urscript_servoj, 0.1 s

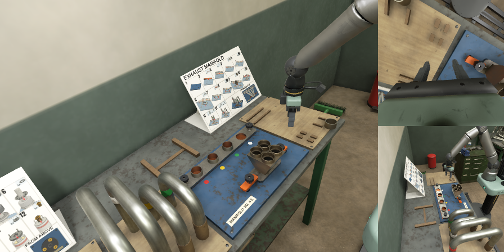R joints 27 27 20 113 -13 42 -31, 496 -90 85, 0 0 -100, -52 86 0, 58. Torso joints 535. Base. Camera 133 662 675, 67 -47 -58, -66 -74 -16
servoj([0.4741, 0.4733, 0.3411, 1.9716, -0.2308, 0.7346, -0.5373])
rq_move(121)
set_torso([0.535])
set_base([0.000, 0.000, 0.0000])

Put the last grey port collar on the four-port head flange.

servoj([0.5816, 0.4415, 0.3326, 2.0203, -0.2195, 0.7165, -0.6537])
